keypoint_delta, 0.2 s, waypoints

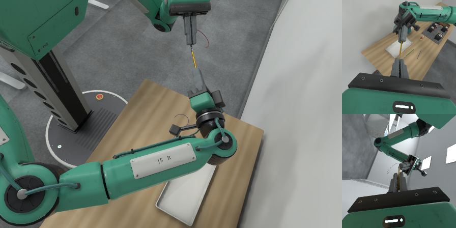R 102 445 376, -17 -4 99, -51 -85 -12, 5. L 88 426 485, 13 61 -78, -99 0 -16, 3. Camera 754, 6 87 49, 100 -7 0

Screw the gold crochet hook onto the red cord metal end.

R499499501503506499499498499 L500500500505500501496500500
